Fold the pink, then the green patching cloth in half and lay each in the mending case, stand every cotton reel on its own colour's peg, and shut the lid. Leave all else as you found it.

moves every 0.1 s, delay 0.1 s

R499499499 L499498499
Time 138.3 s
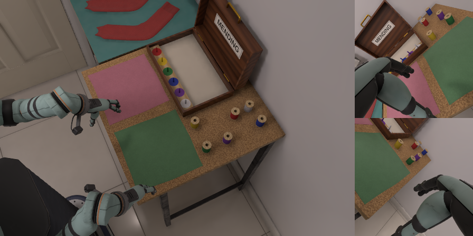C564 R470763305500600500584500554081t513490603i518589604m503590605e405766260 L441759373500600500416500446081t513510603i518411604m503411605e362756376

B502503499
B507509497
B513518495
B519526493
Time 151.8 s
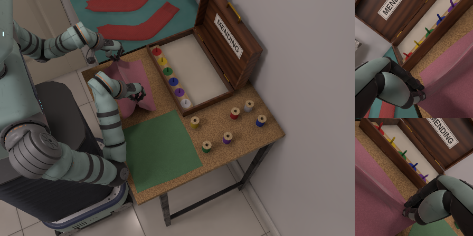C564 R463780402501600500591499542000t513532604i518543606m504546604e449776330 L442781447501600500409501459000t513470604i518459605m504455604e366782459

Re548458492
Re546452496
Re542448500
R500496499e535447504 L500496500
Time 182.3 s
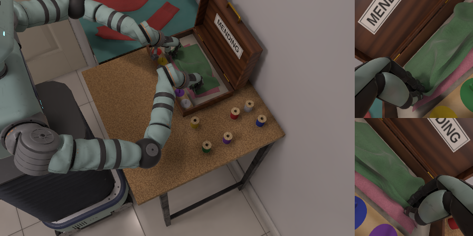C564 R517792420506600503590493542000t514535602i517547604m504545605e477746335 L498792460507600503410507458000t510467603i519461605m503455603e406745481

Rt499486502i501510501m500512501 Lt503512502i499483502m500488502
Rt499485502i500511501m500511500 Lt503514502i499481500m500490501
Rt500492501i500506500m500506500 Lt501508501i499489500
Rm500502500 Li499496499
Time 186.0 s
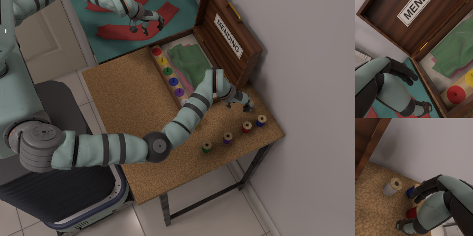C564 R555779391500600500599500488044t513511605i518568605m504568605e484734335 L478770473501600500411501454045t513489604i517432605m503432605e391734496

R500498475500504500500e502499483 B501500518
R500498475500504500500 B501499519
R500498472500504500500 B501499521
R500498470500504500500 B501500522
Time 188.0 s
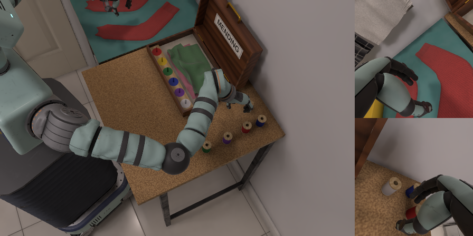C564 R556779391500600500599500487044t513511605i518568605m504568605e498732326 L446770500500600500429501430045t513489604i517432605m503432605e355734497

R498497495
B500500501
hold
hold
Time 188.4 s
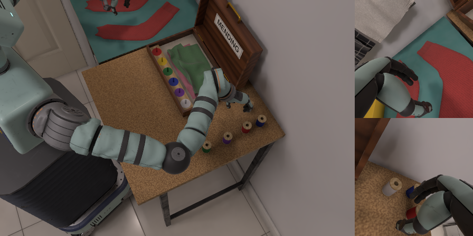C564 R555779391500600500599500488044t513511605i518568605m504568605e498732326 L445770501500600500429500429045t513489604i517432605m503432605e354734497

hold
hold
hold
R502498495500503500500
R505498490500507500500
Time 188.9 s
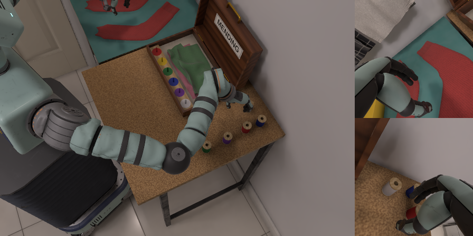C564 R555779391500600500599500487044t513511605i518568605m504568605e498732326 L445769500500600500429501430045t513489604i517432605m503432605e354734497

R509498484500512500500
R513498479500515500500
R514498478500515500500
R513498480500515500500
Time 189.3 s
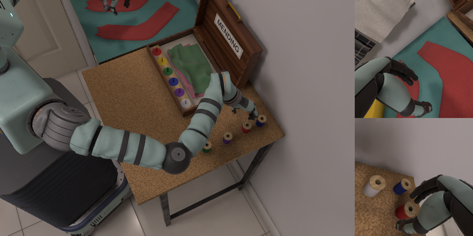C564 R561779383500600500595500469044t513511605i518568605m504568605e498731326 L445769500501600500429501430045t513489604i517432605m503432605e354734497

R509498484499512500500
R505498489499507500500
R502498495500503499500
hold
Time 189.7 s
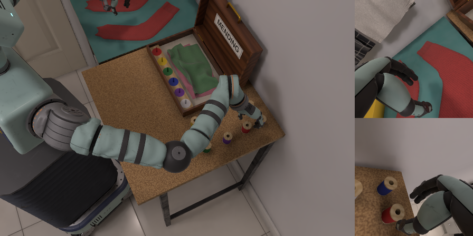C564 R565779377500600500589500455044t513511605i518568605m504568605e498731327 L445769500500600500429501430045t513489604i517432605m503432605e354734497

hold
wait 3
R498497500
hold
hold
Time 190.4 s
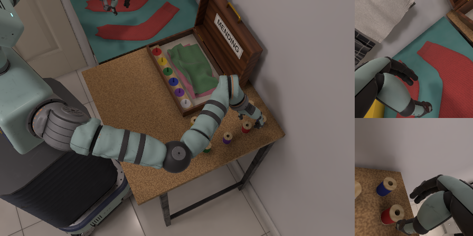C564 R564779377500600500589500455044t513511605i518568605m504568605e498731327 L445769500500600500429501430045t513489604i517432605m503432605e354734497

R499498500
hold
R495495502500499500500t500506500i500495500m500495500
R488489505499496499500
R479482511499492498500m500495500
R470476518499489497500t500505500i500495500m500495500
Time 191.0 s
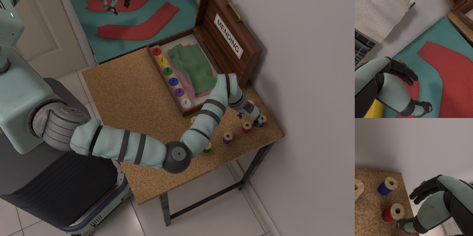C564 R562777378501600499590499457038t513514605i518564605m504564605e498730326 L445770500500600500429501430045t513489604i517432605m503432605e354734497

R466478525499486496500t500504500i500495500m500495500
R467486533500484496500t500504500m500495500
R469493539500484496500t500504500i500496500m500495500
R471498542501483496500t500504500i500496500m500495500
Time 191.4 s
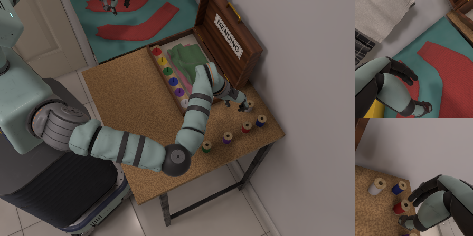C564 R548769391508600499598492479026t513520605i518559605m504558605e498730326 L445769500501600500429501429045t513489604i517432605m503432605e354734497

R471500544501483496500t500505500i500496500m500495500
R471501544501483496500t500505500i500496500m500495500e500509523
R471500544502483495500t500505500i500496500m500495500e500508524
R471500543502484495500t499505500i500496500m500495500
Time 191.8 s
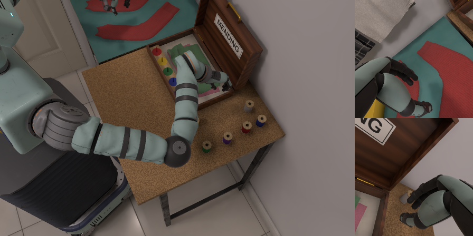C564 R536769411514599503599486505016t513525605i518554605m504552605e498734335 L445769501500600500429501430045t513489604i517432605m503432605e354734497

R471501543501484496500t499505500i500495500m500494500
R472501543501483496500t500505500i500495500m500494500
R472501543502483496500t500505500i500495500m500494500
R471500543502483495500t500505500i500495500m500495500e496504528
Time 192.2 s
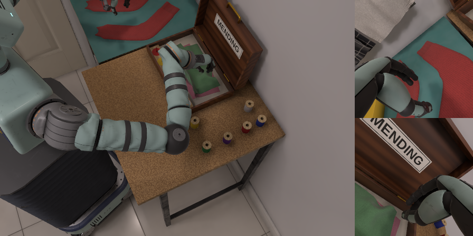C564 R526770428519598508594480526006t513529605i518550605m504547606e498737344 L445769501500600500429501430045t513489604i517432605m503432605e354734497

R471501543501483495500t500505500i500495500e495502528
R472501543501483496500t500505500i500495500e494502529
R474504543502484496500t500505498i500497499m500498499e492502529
R476509542502485496500t501511496i500493497m500496498e490503528
